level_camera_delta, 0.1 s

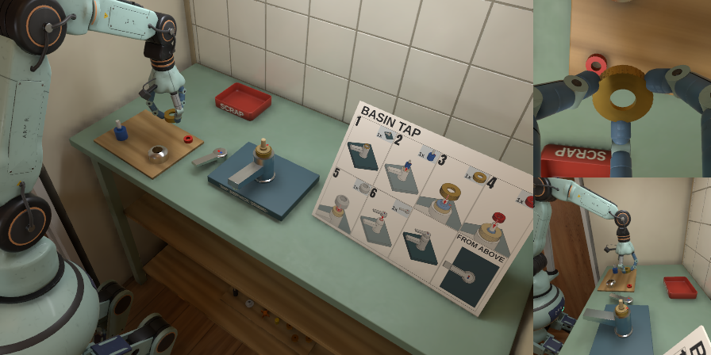R -260 721 1006, 1 100 0, -56 1 83, 40, tips 0 -28 146, 26 13 145, -24 13 145. Base. Camera 823, 0 69 72, 100 0 0

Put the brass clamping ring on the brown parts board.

R480526513500516501485t500531485i465477475m533479477
